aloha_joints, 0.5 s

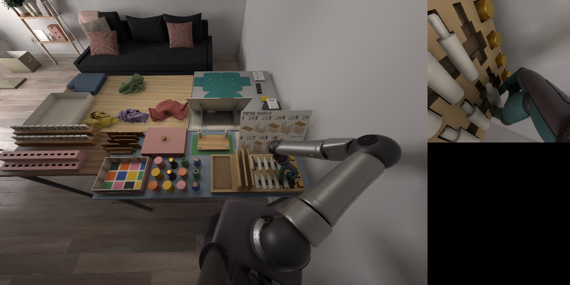R joints 29 73 40 102 94 -84 -65, 401 -105 58, -59 -17 -79, 39 -91 -10, 10, tips 15 29 124, 16 63 125, 6 45 63, -11 42 56, -22 42 51. Torso joints 797. Camera 7 179 868, 49 20 -84, 38 -92 0
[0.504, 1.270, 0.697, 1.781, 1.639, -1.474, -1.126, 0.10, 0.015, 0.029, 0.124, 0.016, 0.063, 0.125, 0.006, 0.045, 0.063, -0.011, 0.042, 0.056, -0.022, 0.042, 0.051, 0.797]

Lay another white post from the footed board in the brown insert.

[0.501, 1.271, 0.699, 1.780, 1.641, -1.475, -1.124, 0.00, 0.017, 0.043, 0.120, 0.018, 0.050, 0.121, 0.006, 0.045, 0.063, -0.011, 0.043, 0.056, -0.022, 0.042, 0.051, 0.797]
